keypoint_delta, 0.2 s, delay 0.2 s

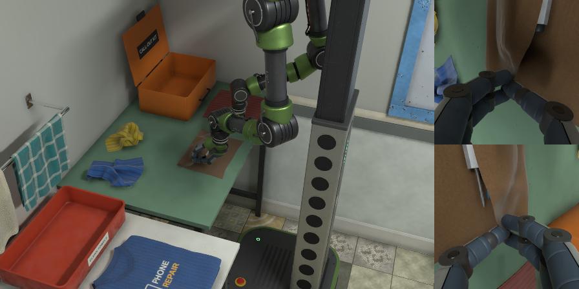R 6 1360 1892, -63 74 22, -70 -67 25, 0, tips 0 -5 145, 12 3 146, -12 2 147. L -66 1359 1696, -62 74 23, 70 67 -26, 0, tips 0 4 145, 12 -3 147, -12 -2 146. Base. Camera 1401, 1 60 80, 100 -1 0

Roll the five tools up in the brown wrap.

R500500500515514494485485505t500485501i500516501m500517500 L500500500516515494484485506t500516501i500484500m500483501 B500500500
